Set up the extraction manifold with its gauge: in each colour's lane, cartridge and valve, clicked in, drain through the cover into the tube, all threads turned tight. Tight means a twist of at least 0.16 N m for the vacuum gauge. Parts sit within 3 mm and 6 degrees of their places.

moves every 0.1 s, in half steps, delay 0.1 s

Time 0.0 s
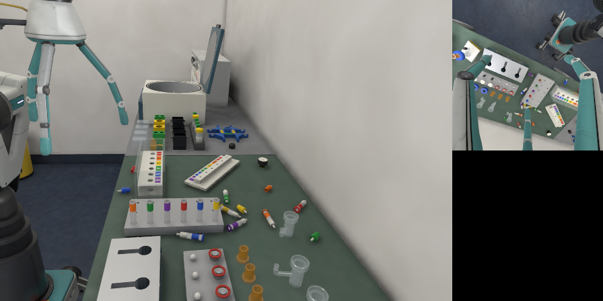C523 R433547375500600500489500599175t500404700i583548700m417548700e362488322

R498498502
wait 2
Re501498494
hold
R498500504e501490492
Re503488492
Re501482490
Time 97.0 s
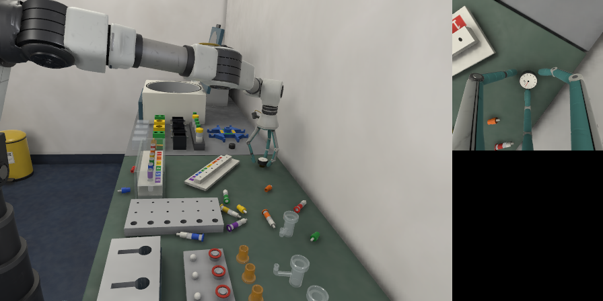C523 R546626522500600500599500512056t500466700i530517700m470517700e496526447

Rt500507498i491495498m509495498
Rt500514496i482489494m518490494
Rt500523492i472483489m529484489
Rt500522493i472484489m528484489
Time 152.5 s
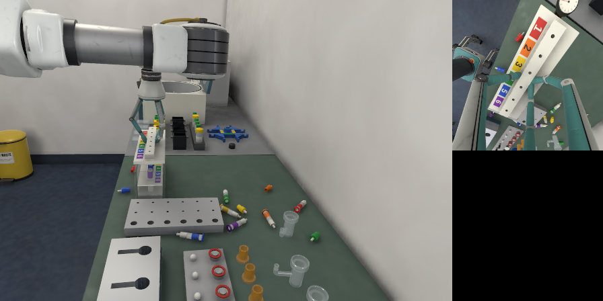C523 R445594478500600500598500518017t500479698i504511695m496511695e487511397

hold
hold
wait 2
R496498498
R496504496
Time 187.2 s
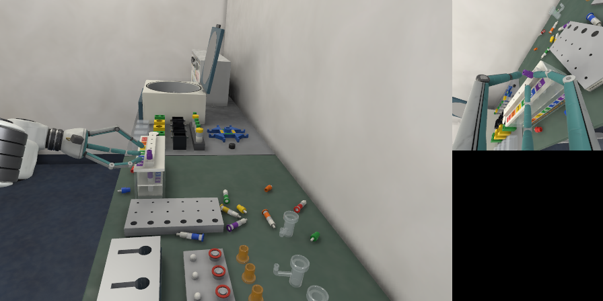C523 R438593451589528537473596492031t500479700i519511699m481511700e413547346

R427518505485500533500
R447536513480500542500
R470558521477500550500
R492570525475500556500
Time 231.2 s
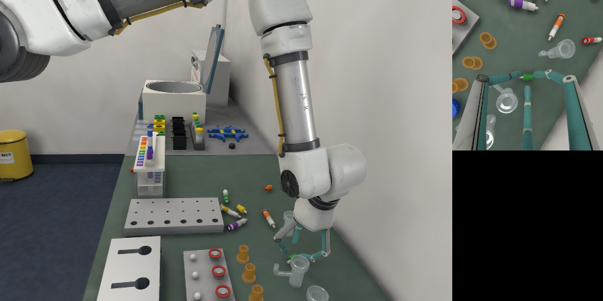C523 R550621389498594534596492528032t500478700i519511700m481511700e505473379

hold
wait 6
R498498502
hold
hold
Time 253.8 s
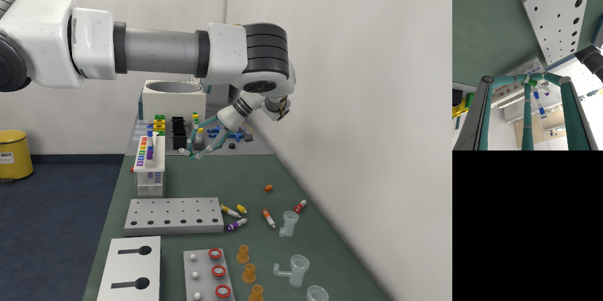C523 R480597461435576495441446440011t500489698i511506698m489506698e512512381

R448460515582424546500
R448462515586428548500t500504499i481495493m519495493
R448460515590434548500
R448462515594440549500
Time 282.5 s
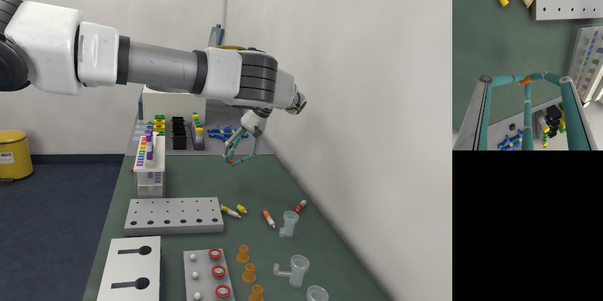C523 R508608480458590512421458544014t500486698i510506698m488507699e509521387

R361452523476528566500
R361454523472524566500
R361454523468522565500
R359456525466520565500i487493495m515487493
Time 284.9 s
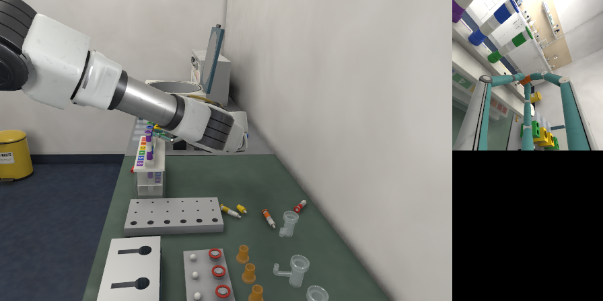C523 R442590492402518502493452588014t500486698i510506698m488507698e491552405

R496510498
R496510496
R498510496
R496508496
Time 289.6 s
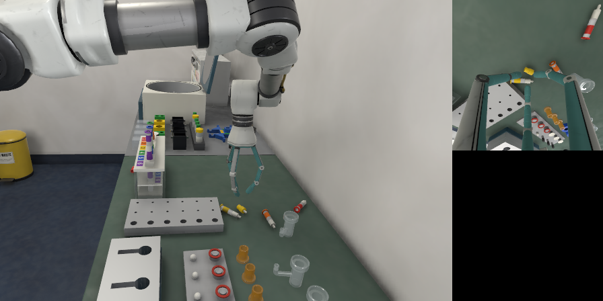C523 R519615443506599488556486418032t500478699i519511700m481511700e512495376

R500528496
hold
hold
hold
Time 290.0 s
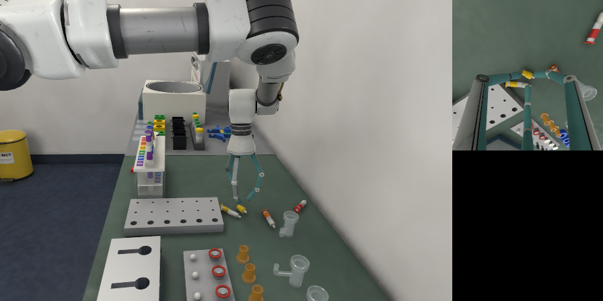C523 R520621442510599487561484422032t500478699i519511700m481511700e512498377

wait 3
R496514498
R496530498
R496542498
R500538498
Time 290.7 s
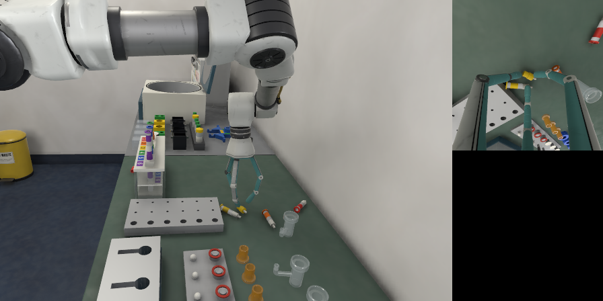C523 R520625442510599487561484422032t500478699i519511700m481511700e512500378

R498526498
hold
hold
hold
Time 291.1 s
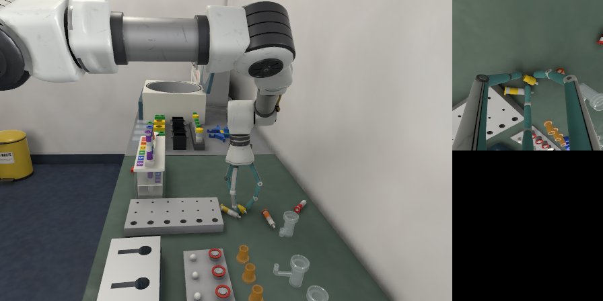C523 R520629442510599487561484422032t500478699i519511700m481511699e512504379

Rt500505500i495497500m505497500
Rt500511500i490494500m510494500
Rt500511500i490494500m510494500
Rt500503499i495497498m505497498
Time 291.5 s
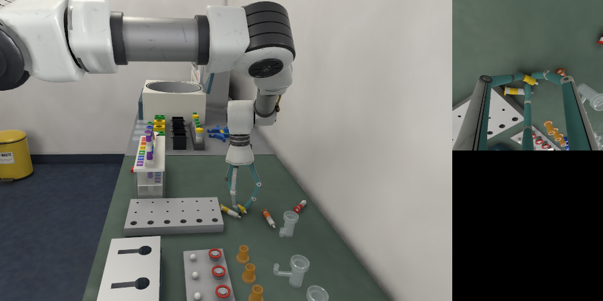C523 R520629442510599487561484422021t500484699i515508700m486509700e512504379

Rt500506497i489494495m511494495
Rt500511495i482490492m518490492
Rt500512495i482491492m518491492
hold
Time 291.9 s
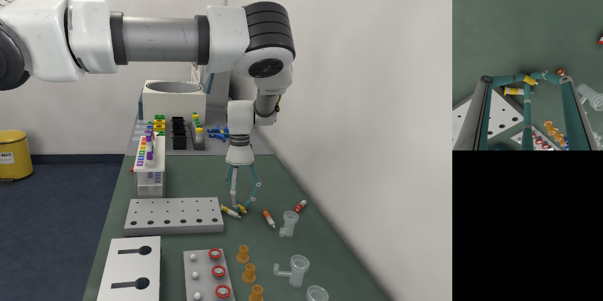C523 R520629442510599487561484422015t500487698i513506699m488506699e512504379

hold
Ri482492493
Rt500510497
hold
R498486498
R496466498500498502500
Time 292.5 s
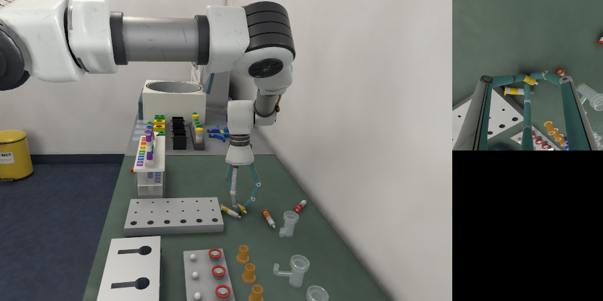C523 R520629442510599487561484422014t500488698i512506699m488506699e512504379

R485444507501494510500
R468430517502488524500
R447428533502480542500
R425432549506472561500
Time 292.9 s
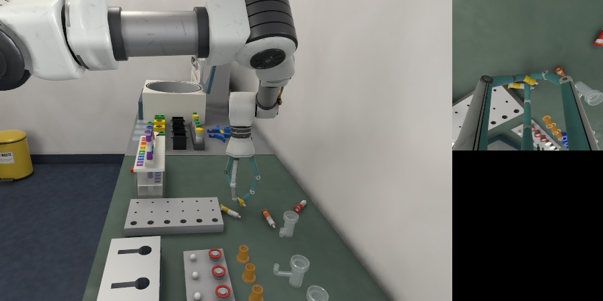C523 R518622443505599488564488424014t500488698i512506699m488506699e512499377

R408438562511466573500
R399442567517464580500
R395444569523464582500
R393444569527466583500
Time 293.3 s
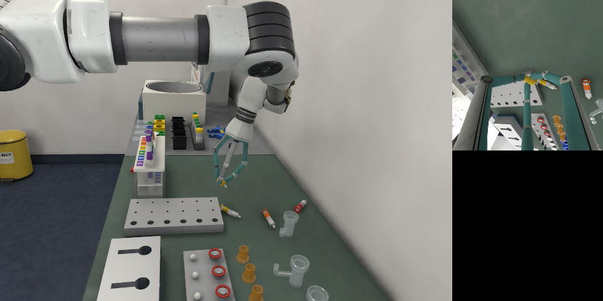C523 R501611453468594490576519437014t500488698i512506699m488506699e512505379

R394446567533468581500i481493493m518492493
R392446566537472580500
R392448564541476578500
R390450566545482578500
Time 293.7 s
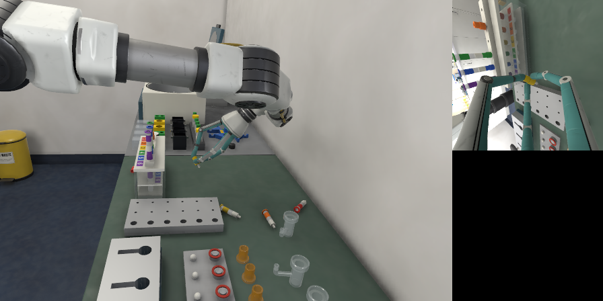C523 R480600466428570494565564459014t500488698i512506699m488506699e510522386

R392454562545488574500
R401458555544492568500
R410470542535496553500t500509497m519493492e452584540
R415490526523498536500
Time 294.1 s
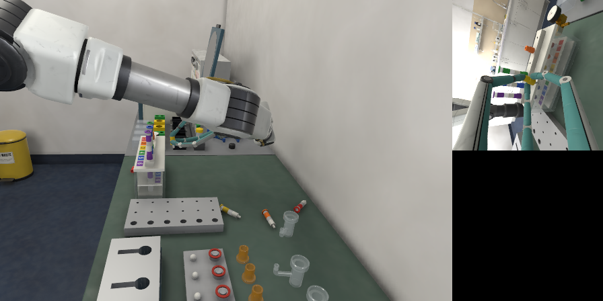C523 R460590478405532500532594486014t500488698i512507699m488506699e502541394

R422504513512500519500
R433512504
R454512498
R474506498
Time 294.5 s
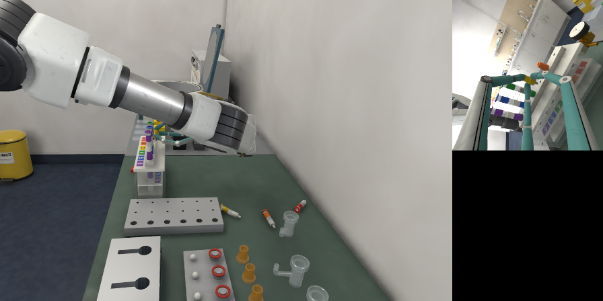C523 R447588482401516502516599496014t500488698i512507699m488507699e498548396

R488502497
hold
hold
hold
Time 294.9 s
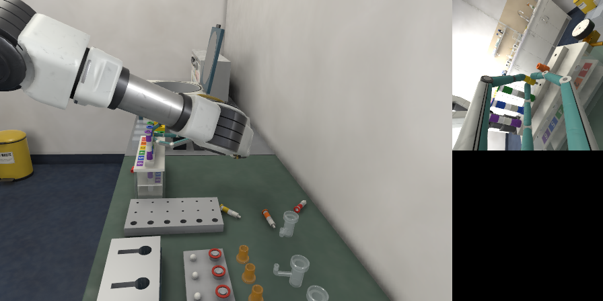C523 R444590482401516502516599496014t500488698i512507699m488507699e498549396

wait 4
R498496496505500492500i480493492
R498494496507500487500
R498494496507498487500
R496494496
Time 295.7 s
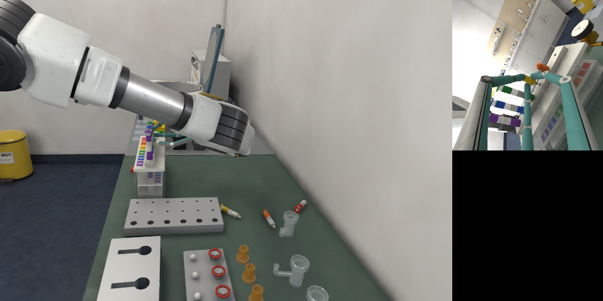C523 R444590482402519502519598498014t500488698i512507699m488507699e499548395

hold
hold
hold
Rm520494492
hold
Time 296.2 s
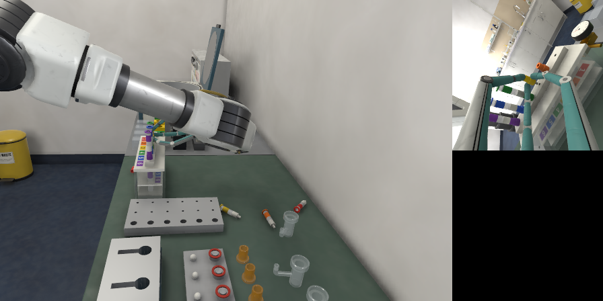C523 R444590482403522502522597500014t500488698i512507699m488507699e500546395

hold
R498500498
R496504498
R496508498
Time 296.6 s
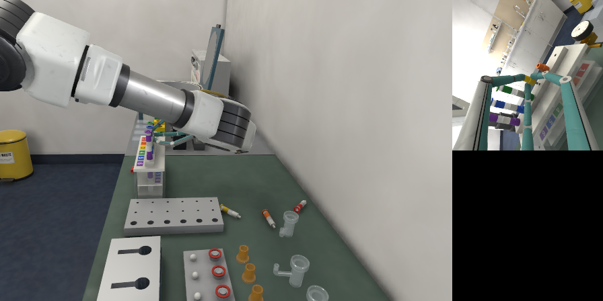C523 R444590482403522502522597500014t500489698i512507699m488507699e500546395

R496510496
R498510496
R498512496
R498510498
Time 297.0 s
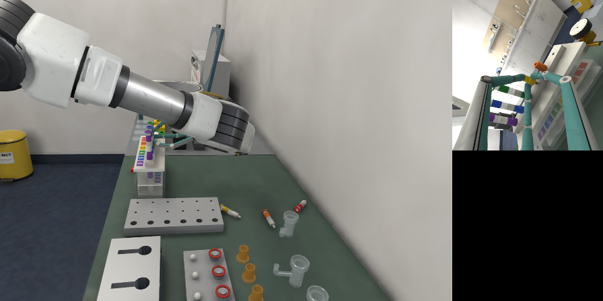C523 R443592482403522502522598500014t500489698i512507699m488507699e499548395

Rt500508498i479493492
hold
hold
hold
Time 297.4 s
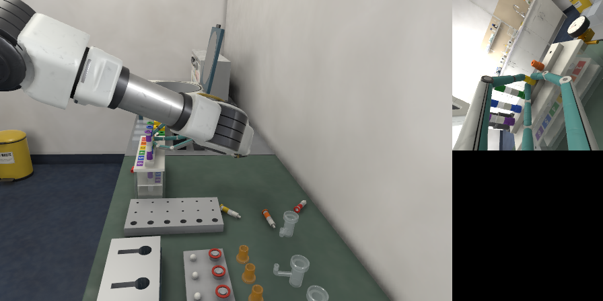C523 R443594482402522502522598500014t500489698i512507699m488507699e498549396

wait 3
Rt500504499i488496496m511496496
Rt500501500i499500500m501500500
Rt500499500i501500500m499500500
Rt500498500i501501500m499501500
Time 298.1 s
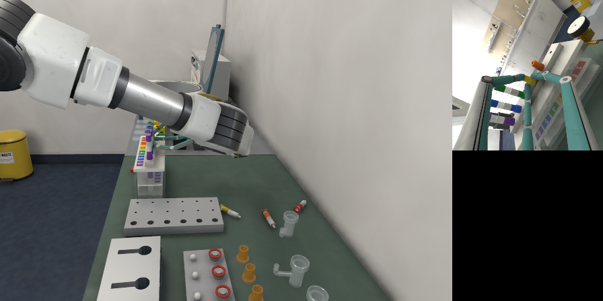C523 R443594482402522502522598500015t500488698i513508699m487508699e498549396

Rt500498500i501501500m499501500
Rt500497500i502501500m498501500
Rt500494501i504502500m496502500
Rt500494501
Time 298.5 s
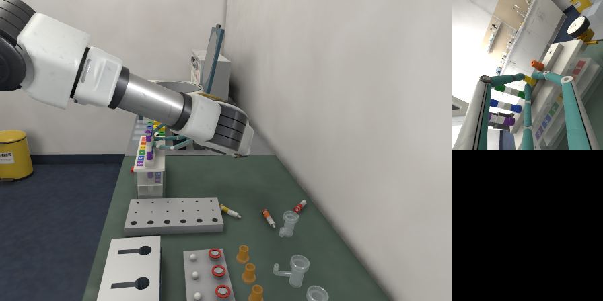C523 R444594482403522502522598500020t500486698i515509699m485509699e498549396

Rt500495501
hold
R504494496m498501501
R522488496i501500500
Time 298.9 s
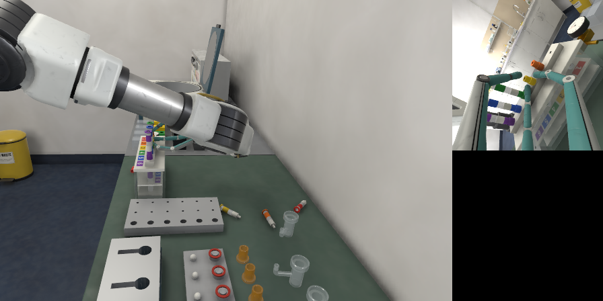C523 R444594482403522502522598500029t500479699i518511700m482510699e498549396

R539476493
R547456492500502498500
R549452488495502493500t500499500i501501500
R554462479485502485500
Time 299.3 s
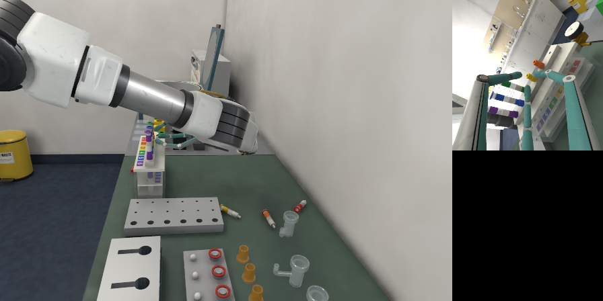C523 R450589482403523502523597499031t500479699i519511700m481511700e499547396

R567486466474506474500
R587506452461510462500
R602518441454514452500
R610524436451518445500
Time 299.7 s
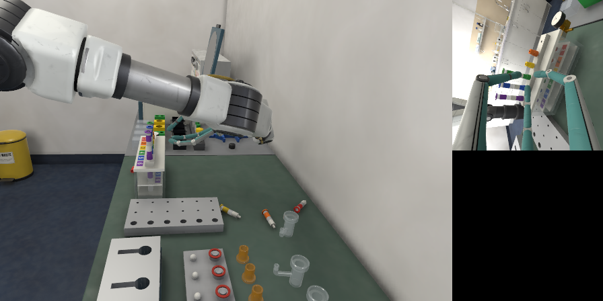C523 R461588478407536501535593486032t500478700i520511700m481511700e504537392

R615526432451524443500
R615528430453528441500
R615528430455532440500
R615530432459534440500
